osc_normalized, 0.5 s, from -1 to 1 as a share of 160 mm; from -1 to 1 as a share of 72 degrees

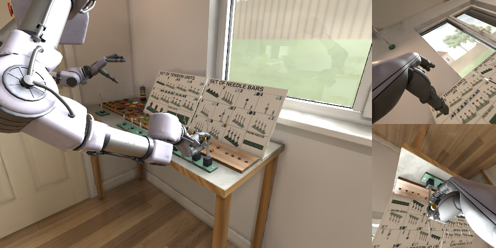R 361 -344 125, 99 17 0, -6 34 -94, 20, tips 15 30 125, 22 64 126, 5 64 125, -11 40 66, -27 38 59. L 288 257 298, 92 -15 -37, -34 20 -92, 96, tips 15 12 123, 26 -105 124, 5 -106 125, -16 -106 122, -40 -102 103. Base. Camera -75 -851 434, 54 76 -35, 82 -57 1

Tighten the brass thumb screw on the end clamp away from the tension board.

[-0.002, 0.002, 0.003, 0.000, 0.000, 0.000, 0.77, 0.000, 0.038, 0.000, -0.006, -0.037, 0.000, 0.000, -0.032, 0.000, 0.000, 0.000, 0.000, 0.000, 0.000, 0.000, 0.000, 0.000, 0.000, 0.000, 0.000, 0.000, -1.00, 0.000, 0.000, 0.000, 0.000, 0.000, 0.000, 0.000, 0.000, 0.000, 0.000, 0.000, 0.000, 0.000, 0.000, 0.000, 0.000, 0.000, 0.000]
